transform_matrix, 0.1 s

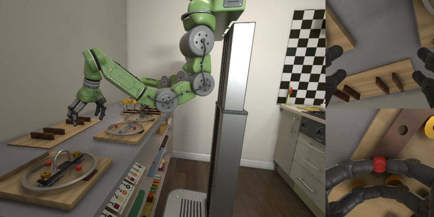R 539 -510 20, 0 0 -100, -67 74 0, 11, tips 19 -13 130, 18 14 130, -18 6 131, -18 -5 131. L 518 336 151, 32 -13 -94, 39 92 0, 96, tips 18 56 146, 18 -56 146, -18 -55 147, -18 56 147. Base. Camera 71 898 344, 20 -96 -22, -98 -21 3
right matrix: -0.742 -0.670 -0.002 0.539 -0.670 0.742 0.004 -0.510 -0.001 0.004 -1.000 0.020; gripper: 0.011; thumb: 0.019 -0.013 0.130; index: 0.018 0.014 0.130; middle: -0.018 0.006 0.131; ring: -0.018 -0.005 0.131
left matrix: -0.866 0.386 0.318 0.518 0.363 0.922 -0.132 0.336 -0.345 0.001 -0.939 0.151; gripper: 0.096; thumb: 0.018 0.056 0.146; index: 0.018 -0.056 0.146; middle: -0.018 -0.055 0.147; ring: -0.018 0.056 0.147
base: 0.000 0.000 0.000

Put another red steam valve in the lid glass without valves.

right matrix: -0.743 -0.670 -0.001 0.536 -0.670 0.743 0.003 -0.500 -0.001 0.003 -1.000 0.041; gripper: 0.000; thumb: 0.018 -0.004 0.125; index: 0.018 -0.002 0.121; middle: -0.018 -0.010 0.120; ring: -0.018 0.010 0.120
left matrix: -0.866 0.386 0.318 0.518 0.363 0.922 -0.132 0.335 -0.345 0.001 -0.939 0.151; middle: -0.018 -0.056 0.147; ring: -0.018 0.055 0.147
